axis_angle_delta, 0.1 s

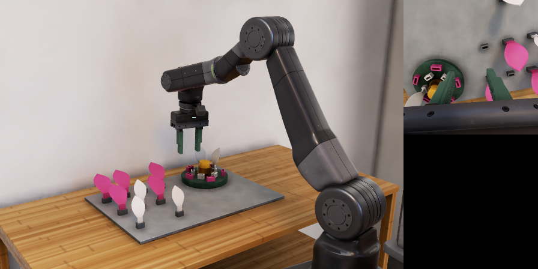R 649 108 972, 2 1 -100, 0 100 1, 50. Base. Camera -652 755 1430, 85 -45 -27, -47 -88 1

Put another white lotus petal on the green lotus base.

position: -4.6 3.7 -0.5; rotation: -0.04 0.21 0.98 3.6
base: 0.0 0.0 0.0
